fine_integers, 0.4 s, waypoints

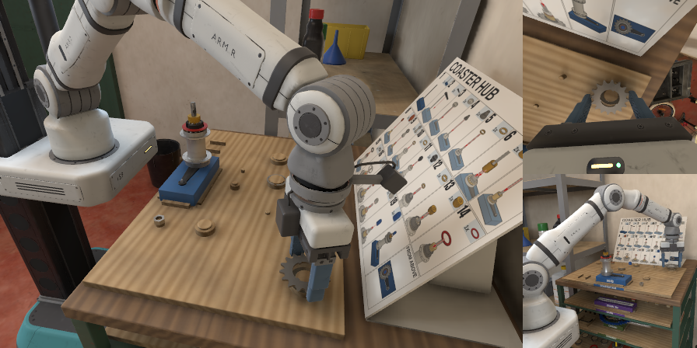R 643 -354 902, 0 0 -100, 35 -94 0, 69. Camera 618 -668 1241, -11 84 -52, 99 16 4
64296,-35415,90192,30919,5563,-30,6883

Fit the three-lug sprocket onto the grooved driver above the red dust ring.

56266,-27068,99018,31000,5276,-40,6297
